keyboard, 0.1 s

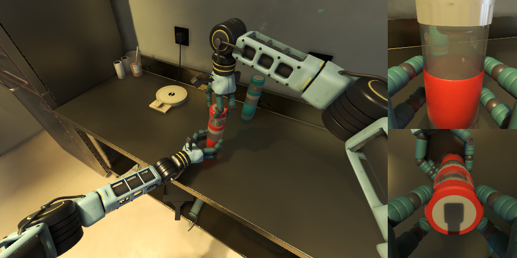R 81 363 440, 0 100 1, -31 -1 95, 38, tips 19 -25 129, 19 29 131, -19 32 131, -19 -28 131. L 76 516 440, 78 0 63, 63 0 -78, 50, tips 18 34 131, 19 -32 131, -19 -32 130, -19 34 130. Base. Camera 589, 0 72 69, 100 0 0

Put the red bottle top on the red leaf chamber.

R> e13 x15 L> x15
